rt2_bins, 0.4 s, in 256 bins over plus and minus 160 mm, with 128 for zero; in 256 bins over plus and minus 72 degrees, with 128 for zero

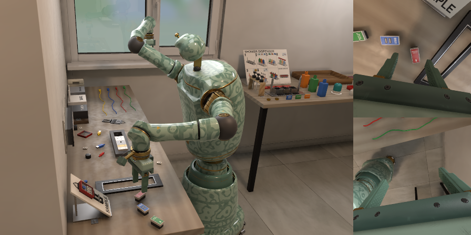R 254 -570 296, 0 0 -100, 0 -100 0, 110. L 513 478 79, 1 -1 -100, 28 -96 1, 59. Base. Camera 714 1463 789, -29 -87 -40, -95 29 5

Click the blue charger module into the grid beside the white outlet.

0 128 128 128 128 128 128 0 127 170 128 128 128 149 118 128 128 128
